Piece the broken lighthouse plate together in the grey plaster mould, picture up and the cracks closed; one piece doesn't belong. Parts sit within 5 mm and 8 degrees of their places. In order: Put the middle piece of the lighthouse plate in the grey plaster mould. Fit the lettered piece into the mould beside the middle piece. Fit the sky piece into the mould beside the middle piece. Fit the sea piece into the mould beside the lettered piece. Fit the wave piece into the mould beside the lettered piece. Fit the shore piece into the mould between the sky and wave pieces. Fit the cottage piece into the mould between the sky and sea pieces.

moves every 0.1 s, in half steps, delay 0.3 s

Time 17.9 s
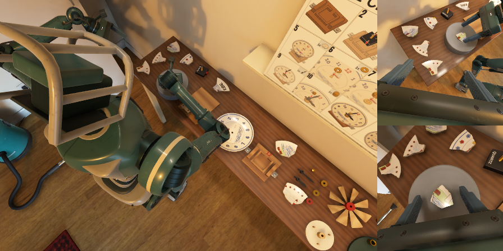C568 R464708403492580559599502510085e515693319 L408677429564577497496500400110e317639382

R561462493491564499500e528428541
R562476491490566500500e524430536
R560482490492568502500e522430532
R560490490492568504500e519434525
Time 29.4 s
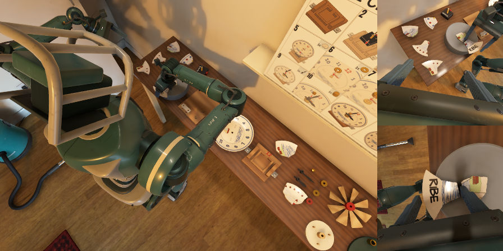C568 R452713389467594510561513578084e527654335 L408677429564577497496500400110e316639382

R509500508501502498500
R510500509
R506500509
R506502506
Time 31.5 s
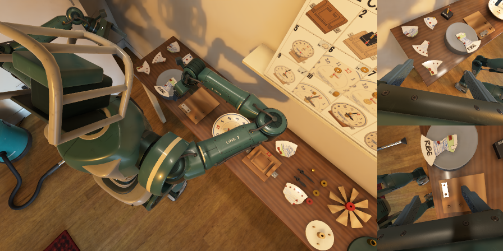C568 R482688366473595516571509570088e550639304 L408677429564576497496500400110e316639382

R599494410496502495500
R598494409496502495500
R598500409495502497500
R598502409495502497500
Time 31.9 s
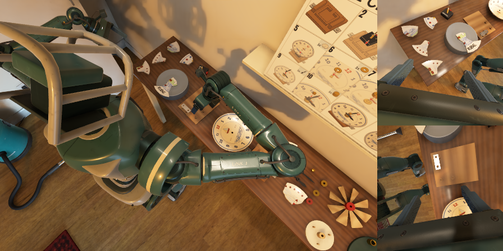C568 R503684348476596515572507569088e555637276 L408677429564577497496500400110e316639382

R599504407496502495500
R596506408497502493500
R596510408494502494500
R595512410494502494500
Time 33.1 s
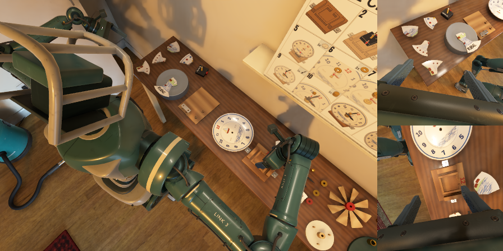C568 R563689291486599509576505565088e532639222 L408677429564577497496500400110e316639382

R591548419496502492500e510500509
R585556425496502492500e517500514
R570564436494502494500e521500519
R552564455496502495500e521502519
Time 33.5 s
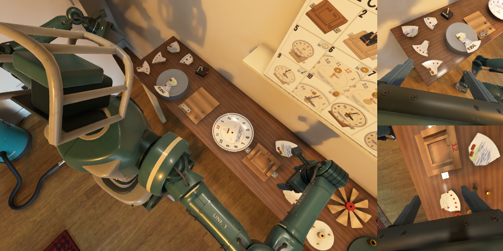C568 R582696273489599508577503564088e531639221 L408677429564577497496500400110e316639382

R531554475498502496500
R516540491498502496500
R506522499
hold
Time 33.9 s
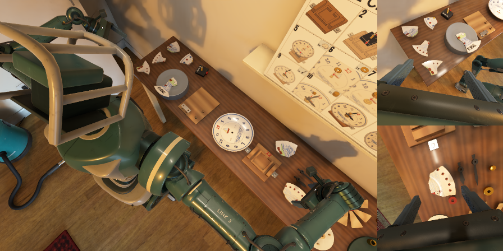C568 R597709260493600505578502562088e534639224 L408677429564577497496500400110e316639382

hold
hold
R500500500
R500504500
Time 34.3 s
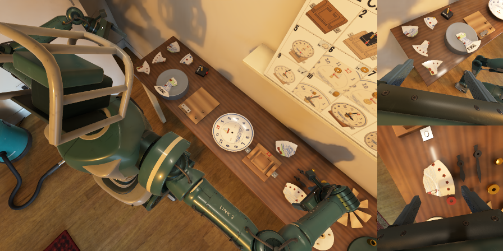C568 R599714258495600505579501561088e536639226 L408677429564577497496500400110e316639382

R497520501
R496536502
R496544499
R497540501
R497528501
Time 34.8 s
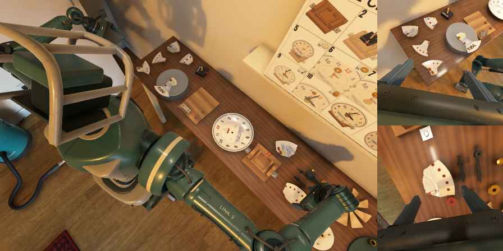C568 R599716258495600505579501561088e536639226 L408677429564577497496500400110e317639382

R499516502
R500506500
hold
hold
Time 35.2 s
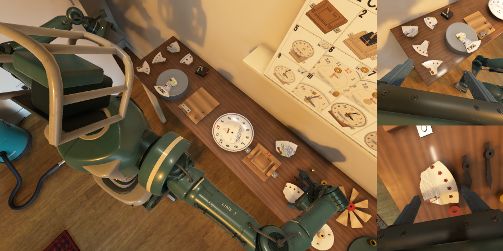C568 R598724259495600504579501561088e538640228 L408677429564577497496500400110e316639382

R500500500500500500484
hold
hold
hold
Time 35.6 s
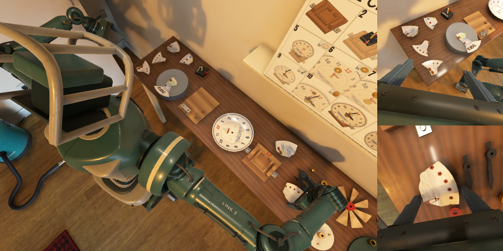C568 R598724259495600505579501561087e538640228 L408677429564577497496500400110e317639382

hold
R500500500500500500496
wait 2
R497500505
R492498509
R492492509
R496486507
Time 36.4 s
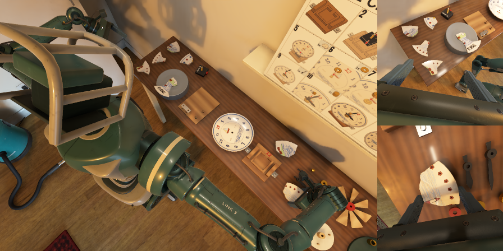C568 R598724259495600505579501561075e538640228 L408677429564577497496500400110e317639382

R497476505
R498470503
R498468503
R493470510
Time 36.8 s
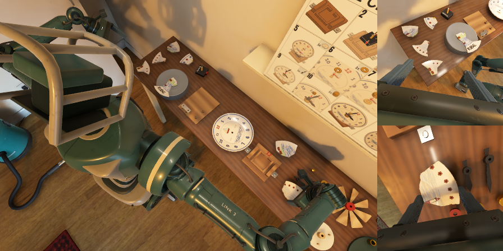C568 R596722260495600505579501561075e537639227 L408677429564577497496500400110e317639382

R480468530
R465464551e488502485
R447464575503500499500e489502488
R435468593e494502494
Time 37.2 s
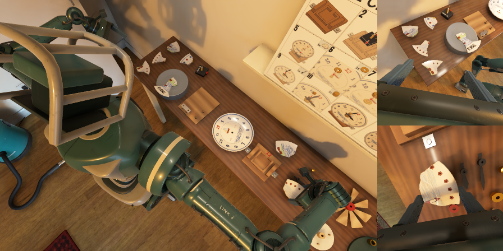C568 R595716262495600504579501561075e535639226 L408677429564577497496500400110e317639382

R426474602503500499500e502500504
R424478605501500498500e513502513
R424482608503500499500e520502523
R427486605503500499500
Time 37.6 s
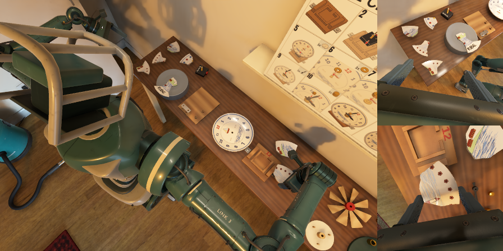C568 R584709278496600506579500561075e534639223 L408677429564577497496500400110e317639382

R427488605503502499500
R424490605504502498500
R424492605
R427494605503500499500
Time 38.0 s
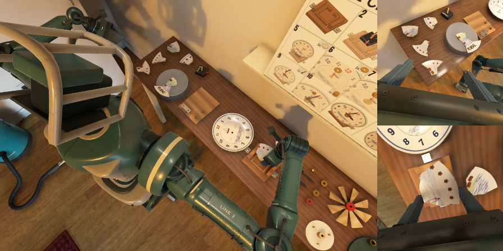C568 R568705300497600507579498561075e538639228 L408677429564577497496500400110e317639382

R427494605503500499500
R424496605504500498500
R424496605e538500608
R424496605502500497500e531494618
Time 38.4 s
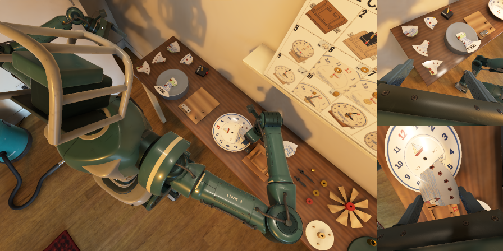C568 R552704322498600508579496561075e546640241 L408677429564577497496500400110e317639382

R426496607
R425498604503500499500
R426498607504500498500
R426500607504500498500
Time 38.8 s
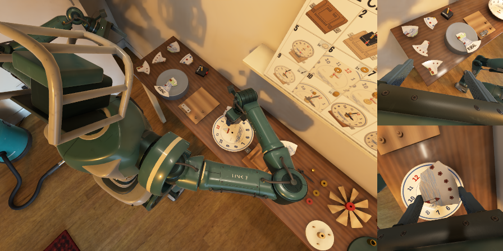C568 R536703344501600510579494561075e554640263 L408677429564577497496500400110e316639382

R424502605504500498500
R424502605
R426502607504500498500e455500620
R426502607504500498500e447498614 Le500500500
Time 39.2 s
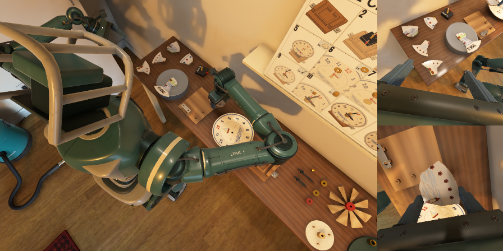C568 R520703366502599511579492561075e554641290 L408677429564577497496500400110e316639382

R427504605504500498500
R424506605504500498500
R426504607504500498500
R428508603504500498500
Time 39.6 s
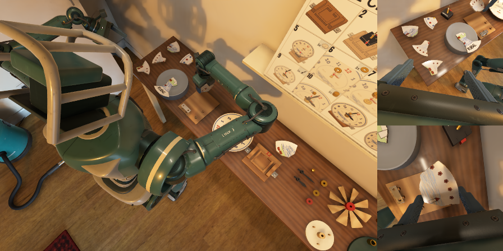C568 R504703388503599513579490560075e545642315 L408677429564577497496500400110e317638382

R437510590504500498500
R449512572504500498500
R466512550504500498500
R481510531
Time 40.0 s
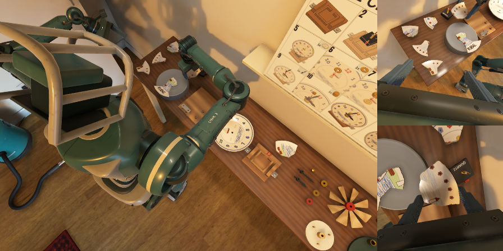C568 R489705410505599514579488560075e528644336 L408677429564577497496500400110e316639382

R494506515
hold
hold
R500500500
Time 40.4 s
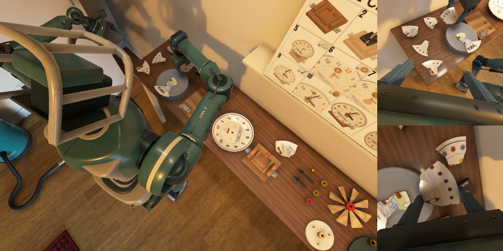C568 R482707419506599516579486559075e515646345 L408677429564577497496500400110e317639382

R498502499
R488512489502498501500
R480522479
R478526475501498503500
R480524477
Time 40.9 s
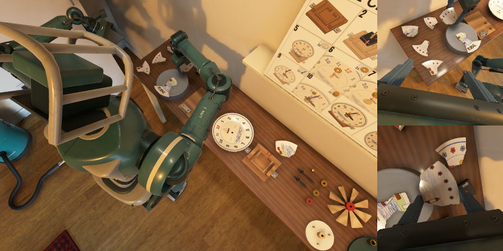C568 R482708419506599516579486559075e515646345 L408677429564577497496500400110e316639382

R488518485499500502500
R494514494
hold
hold
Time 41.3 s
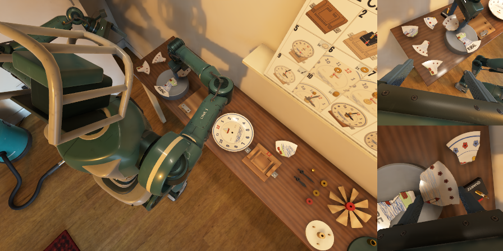C568 R477713414504599517578486560075e517648344 L408677429564577497496500400110e316639382

hold
R500500500500500500510
R500500500500500500508
hold
